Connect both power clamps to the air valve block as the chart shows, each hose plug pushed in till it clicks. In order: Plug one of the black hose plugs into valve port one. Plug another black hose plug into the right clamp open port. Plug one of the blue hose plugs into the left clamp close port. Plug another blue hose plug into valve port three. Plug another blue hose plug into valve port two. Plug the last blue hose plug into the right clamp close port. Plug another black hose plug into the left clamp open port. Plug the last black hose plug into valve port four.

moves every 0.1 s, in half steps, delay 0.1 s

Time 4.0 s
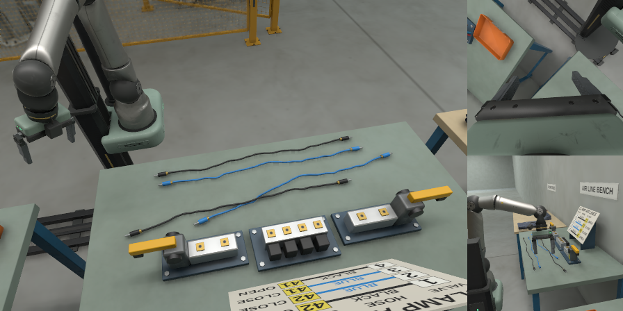C549 R372644383468595495554522581110e392573475

hold
B505500500
B518500500
B534500500
B545500500
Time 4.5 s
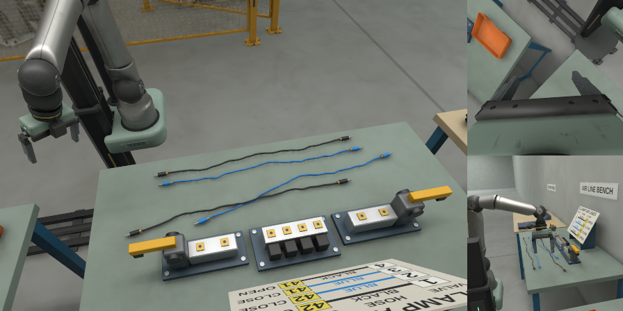C549 R376644384468595495554522581110e395573475

B547500500
B542500500
B530500500
B513500500
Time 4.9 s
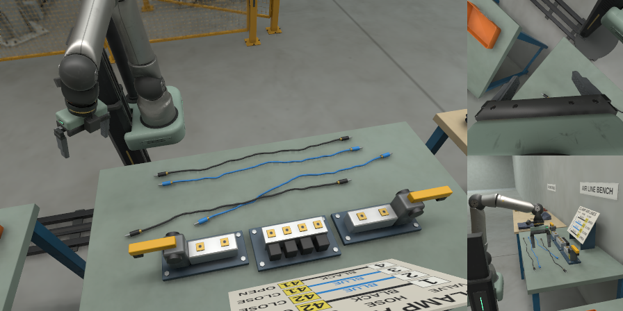C549 R396644387468595495554522581110e414573479

hold
hold
hold
hold
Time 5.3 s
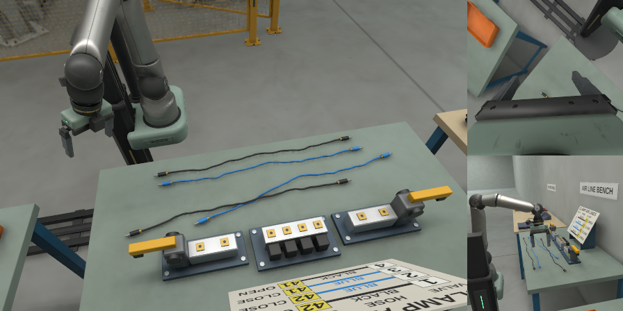C549 R397644387468595495554522581110e417573480

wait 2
R500502500e499494498
Re499484496
Re501476496
Re500472494
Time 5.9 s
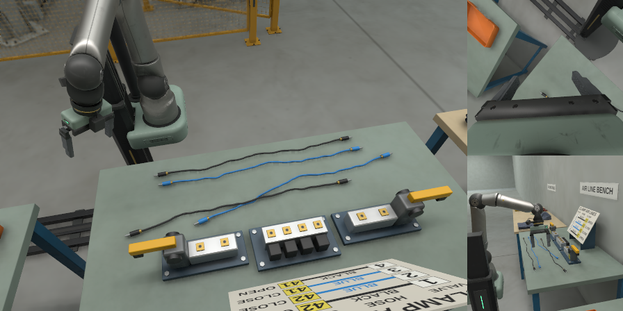C549 R397645388468595495554522581110e417572479

Re499468492
Re499464492
Re499464490
Re498464488
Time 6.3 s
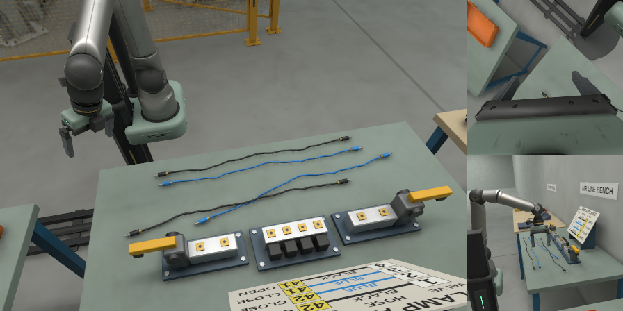C549 R397645387468595495554522581110e417564478

Re499466490
Re501470489
Re501474491
R500498500
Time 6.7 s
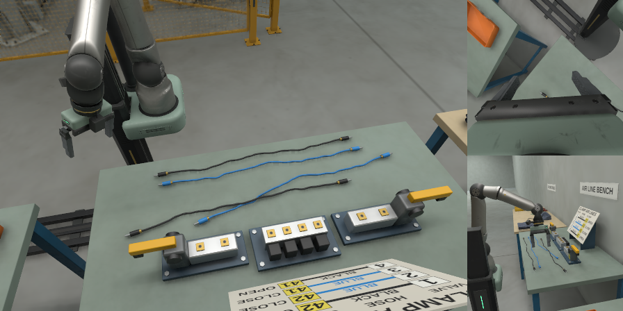C549 R397645388468595495554522581110e417557475

R500498500e499490496
hold
hold
hold
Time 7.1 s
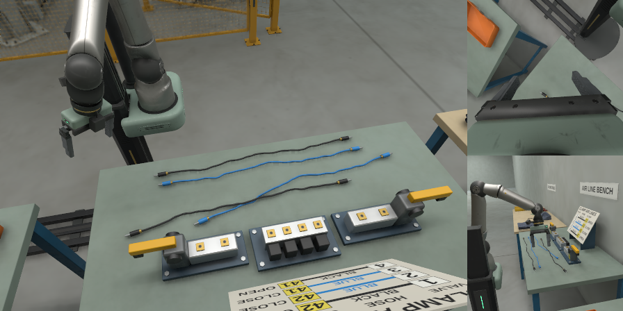C549 R397644387468595495554522581110e417554474

hold
R525500500500500500460
R552500499500498500460
R580502501501496497460
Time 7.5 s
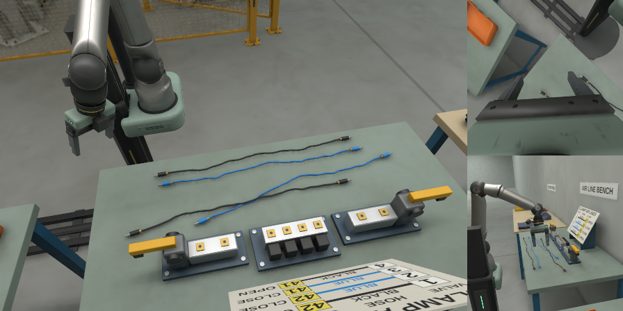C549 R401645387468595495554522581077e417554474

R601506500503496495461
R616508500504494492500
R623510502505490490500
R626514500506486485500
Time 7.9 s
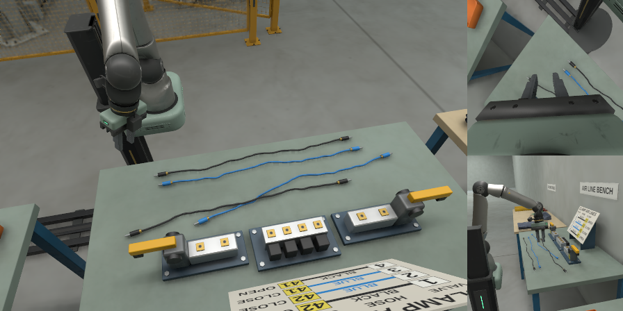C549 R425646387472596496551518584031e420555472

R626516500506486485500
R624516499506484485500
R625518501505484484500
R625520501505484484500e519514456
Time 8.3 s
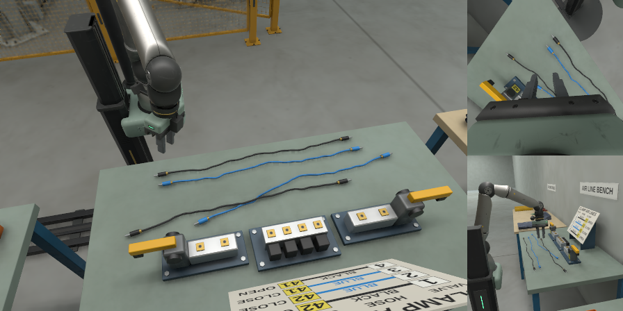C549 R453649388483599498542509590031e425556465

R626522500503484484500
R624522499503484484500
R624524499503484482500
R624526499503486482500
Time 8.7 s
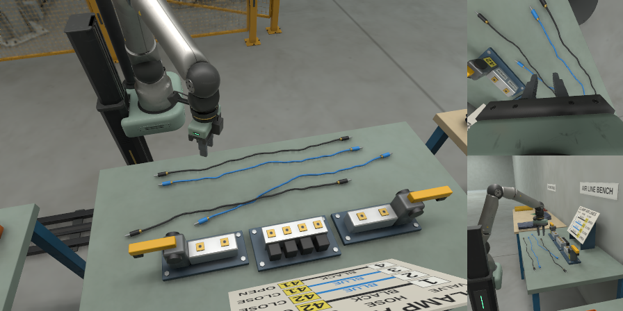C549 R481654388495600499532502595031e430560455

R624526499501486485500
R624528499501484483500
R622530500501484483500e540540449
R624530499501484483500
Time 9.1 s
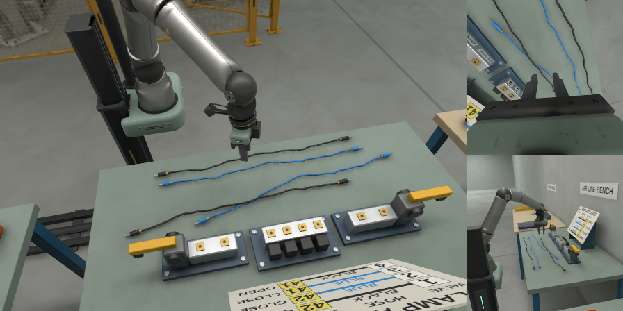C549 R509660388507600501520497598031e440567444

R624532499500482481500
R622534500498482482500
R620536498498482482500
R620540498498482480500
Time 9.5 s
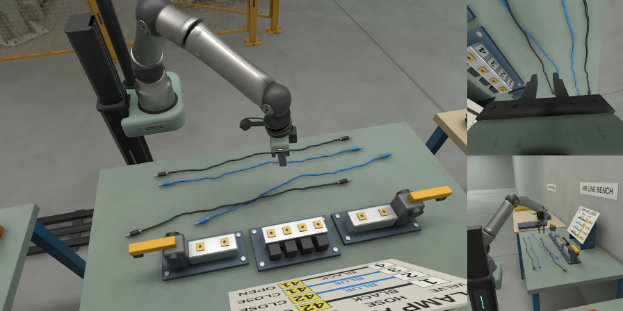C549 R536668388519598503507495600031e452578434

R620544498497482478500
R618546499495482478500
R613550498496482480500
R601554500494486483500
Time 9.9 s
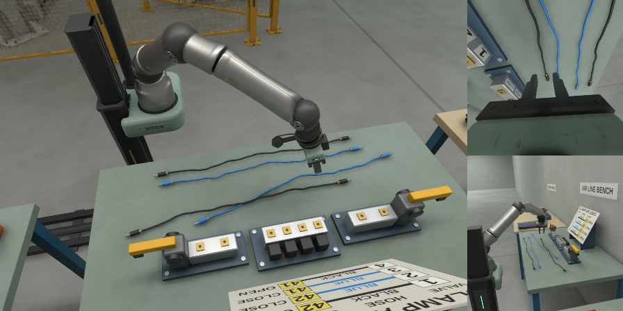C549 R563678388533594506492497600031e465593427

R584556500496492489500
R557546500497496492500
R533536498
R511518496
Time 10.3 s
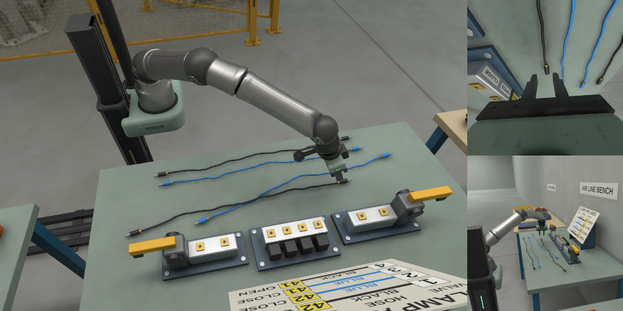C549 R579689389540592506486499599031e477610425

R504506499
hold
hold
hold
hold
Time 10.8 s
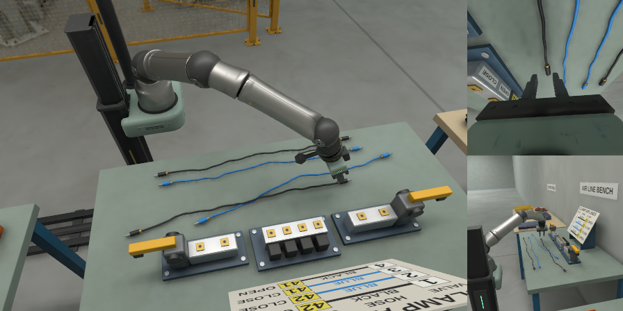C549 R580690389540591506486500599031e479612425

hold
R499500498
hold
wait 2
R508508506500494500500
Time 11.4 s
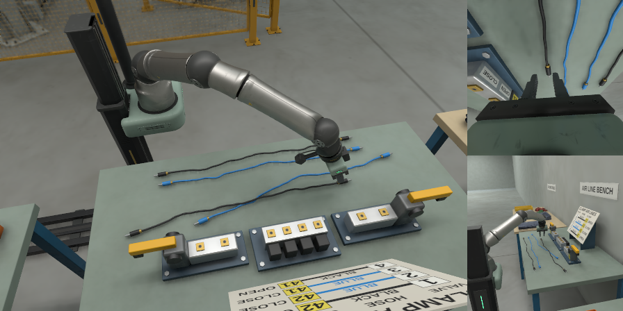C549 R580690388540591506486500599031e479612425

R516516511500490500500
R521526512500490500500
R518532509500494500500
R516532505
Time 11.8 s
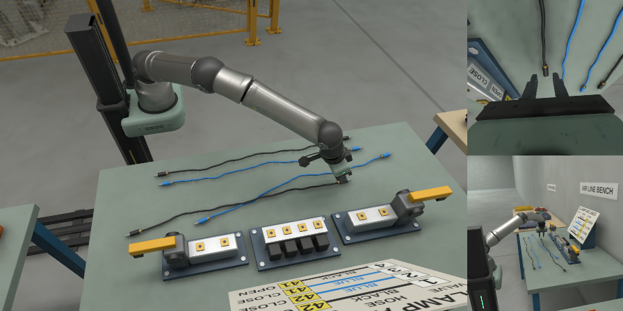C549 R583695390540591508480500598031e481617425

R514528504
R509522503
R507516502
R504510501
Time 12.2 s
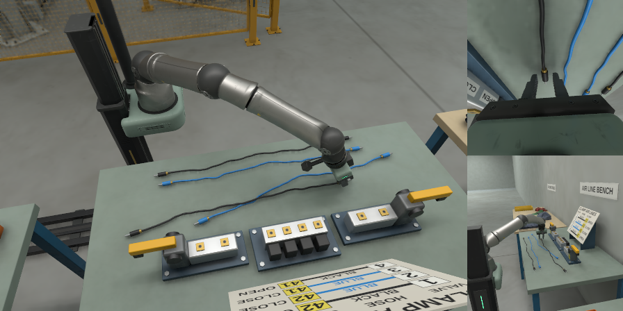C549 R586700391539591508480500598031e484622426

hold
hold
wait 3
R500502500
R502506499
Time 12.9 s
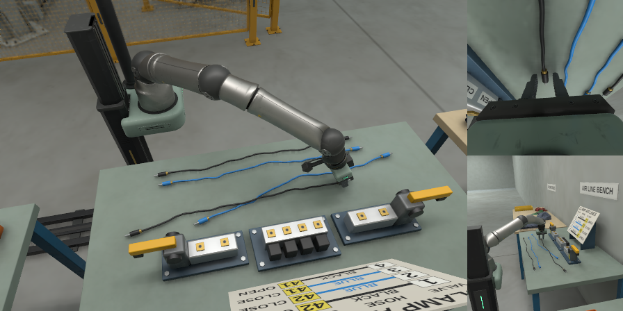C549 R586701391540591508480500598031e485624426

R502508499
R501506502498498501500
R498504501
R500506500500500500500
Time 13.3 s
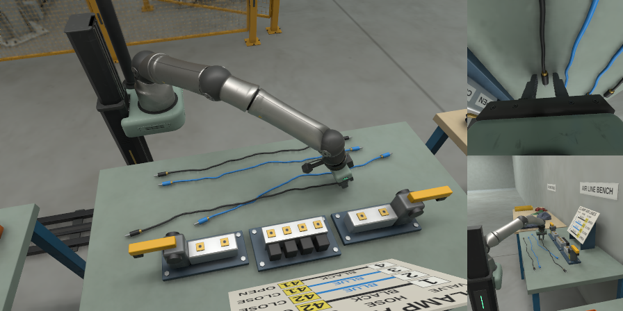C549 R586703391539592508479501598031e485624426

R500506500
R500506500
R500506500
R500510500
R500500500
hold
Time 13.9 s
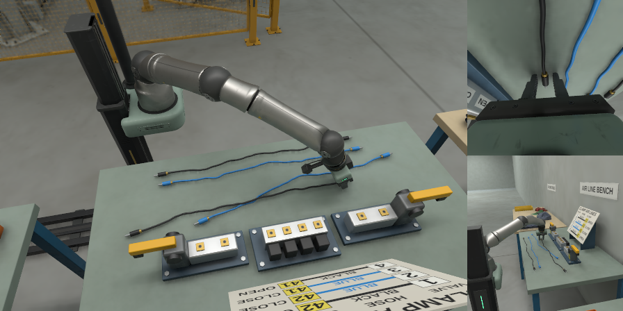C549 R586703391540591508479500598031e486625426

hold
hold
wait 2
R500500500500500500469
hold
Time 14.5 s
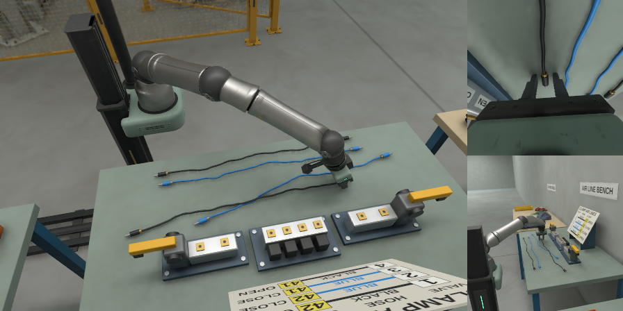C549 R586703391539592508479500598031e486625426

hold
hold
R500498500
R497480499
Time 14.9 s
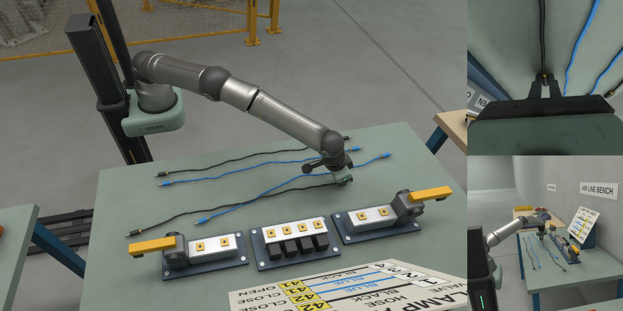C549 R586703391539592508479500598014e486625426

R494454496498498501500
R482428485489492499500
R471416476478484497500
R465420470469476496500
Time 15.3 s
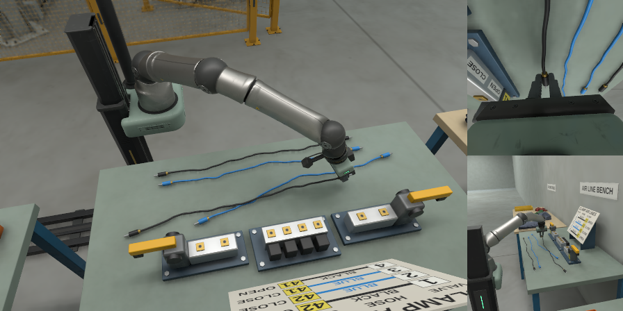C549 R584691389540592504475506597014e483618426

R463438466461472498500
R465452465460472501500
R466458467459472503500
R467464465457470504500
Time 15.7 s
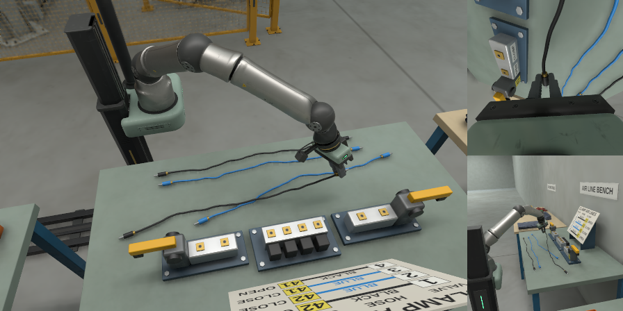C549 R576678381542590486456533583014e474601428

R467468465458470506500
R468470462458472508500
R470472461459474509500
R470476461459476511500
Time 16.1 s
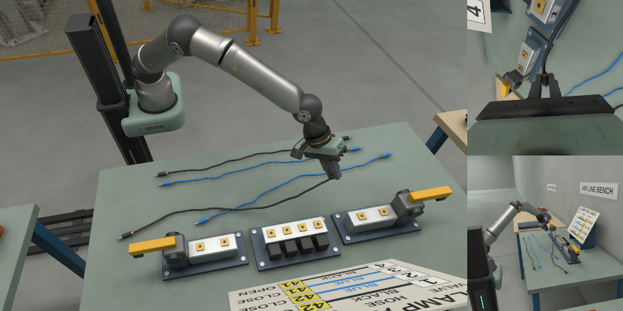C549 R569671373543584467437554556014e469591432

R470480461458476514500
R473484463457476516500
R475486462458476518500
R477490461458478518500
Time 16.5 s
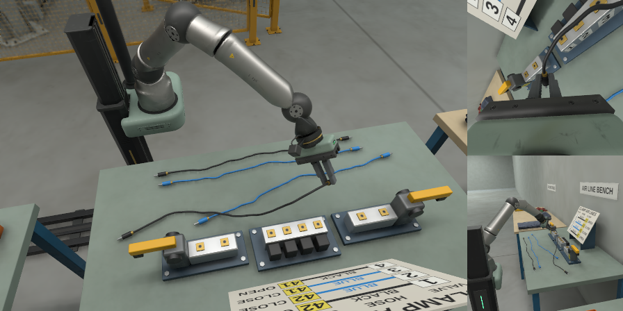C549 R562667365542575449423559524014e467585437

R479494463458480520500
R484496465459482522500
R485498467459484524500e546508550
R487502468460484526500e559520558
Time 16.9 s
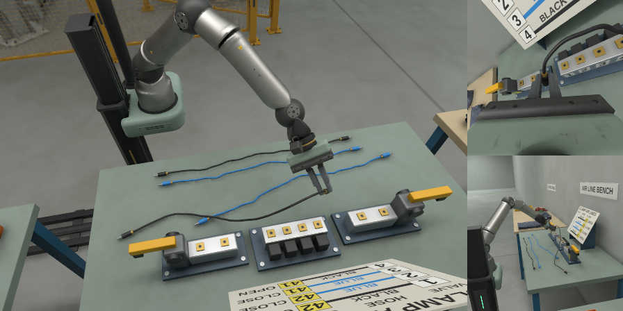C549 R558666356540563434413548493014e473584446

R489504468461486528500e576536572
R493504473461488530500e573546567
R494506475461488530500
R498514473463490527500
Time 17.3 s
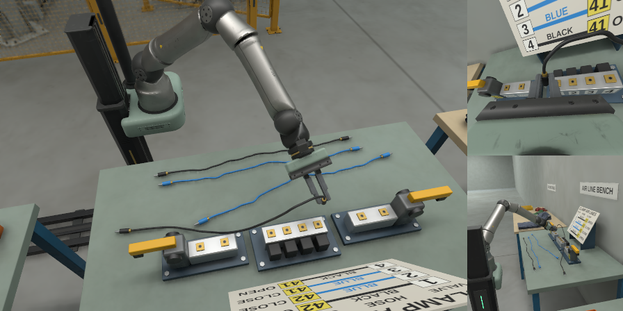C549 R555666350536550421407522472014e488591459

R499522473466492526500
R501532478478496518500
R501534485490498508500
R501524491
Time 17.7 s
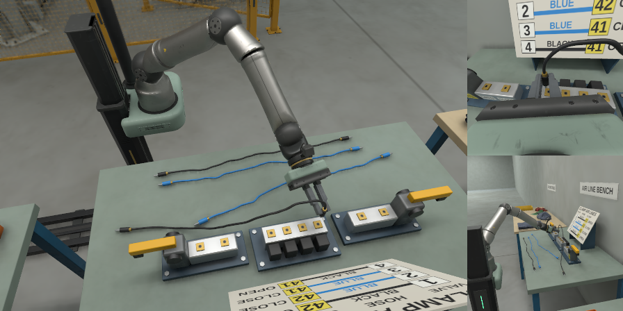C549 R555672344533539414406501465014e493598458

hold
hold
hold
hold
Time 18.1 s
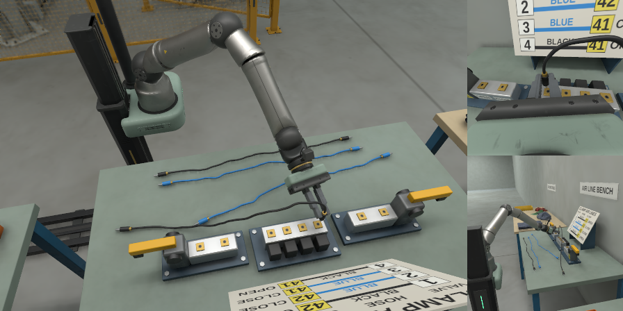C549 R555674344533538414406500465014e493601456

hold
hold
hold
hold
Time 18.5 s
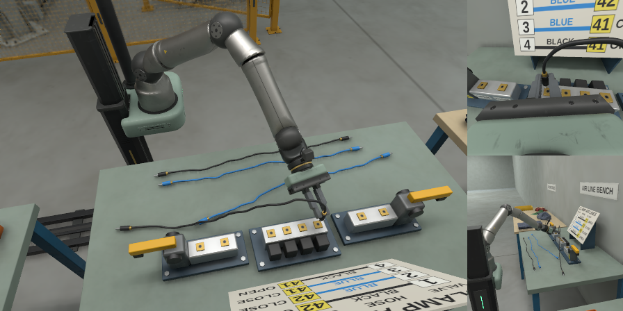C549 R555674344533538414406500465014e493601456

hold
hold
hold
hold
